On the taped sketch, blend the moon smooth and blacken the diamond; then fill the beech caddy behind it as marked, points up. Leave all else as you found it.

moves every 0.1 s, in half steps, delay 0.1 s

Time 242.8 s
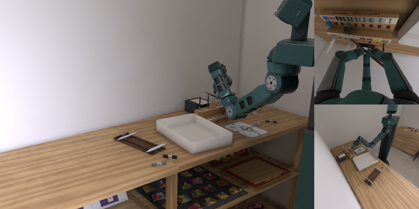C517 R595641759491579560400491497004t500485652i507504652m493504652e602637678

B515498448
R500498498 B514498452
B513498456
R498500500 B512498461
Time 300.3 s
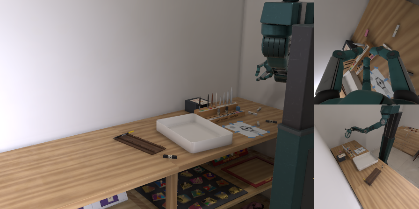C517 R658622792456571554545570444023t500480652i517510652m483510653e660595692

R500526500e500528500
R500534500e500536500
R500542500e500542500
R500552500e500544500
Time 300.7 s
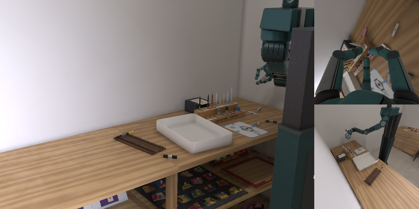C517 R658630792456571554545570444023t500480652i517510652m483510653e660602692

R500554500e500544500
R500548500e500544500
R500542500e500544500
R500542500e500544500
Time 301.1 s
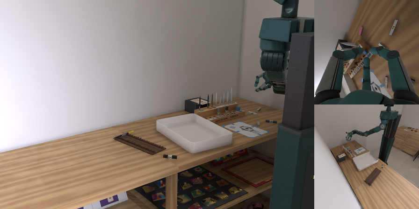C517 R658641792456571554545570444023t500480652i517510652m483510653e660612692

R500546500e500544500
R500546500e500544500
R500542500e500544500
R498542500e498544500
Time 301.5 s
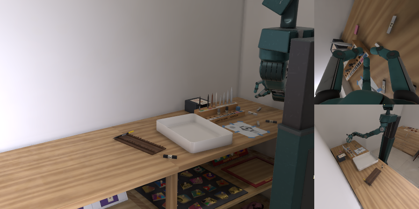C517 R658651792456571554545570444023t500480652i517510652m483510653e660622692

R498538500e498542500
R500538500e500540500
R500542500e500542500
R500544500e500544500
